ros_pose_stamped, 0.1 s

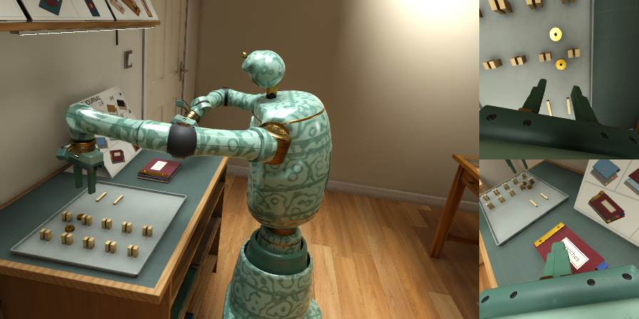R 493 -40 128, 47 67 -58, 82 -57 0, 0. L 640 383 107, 1 -1 -100, 90 -43 2, 44. Base. Camera 166 1341 632, 3 -93 -37, -99 -7 11
right_pose: {position: {x: 0.4934, y: -0.0400, z: 0.1276}, orientation: {x: -0.787, y: -0.411, z: -0.408, w: 0.211}}
right_gripper: {position: 0.0000}
left_pose: {position: {x: 0.6404, y: 0.3834, z: 0.1066}, orientation: {x: 0.845, y: 0.535, z: 0.001, w: 0.009}}
left_gripper: {position: 0.0440}
base: {forward: 0.0000, left: 0.0000, turn_left: 0.000}

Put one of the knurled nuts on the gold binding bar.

right_pose: {position: {x: 0.4930, y: -0.0420, z: 0.1276}, orientation: {x: -0.787, y: -0.410, z: -0.409, w: 0.212}}
right_gripper: {position: 0.0003}
left_pose: {position: {x: 0.6401, y: 0.3812, z: 0.1077}, orientation: {x: 0.845, y: 0.535, z: 0.002, w: 0.008}}
base: {forward: 0.0040, left: 0.0101, turn_left: 0.000}
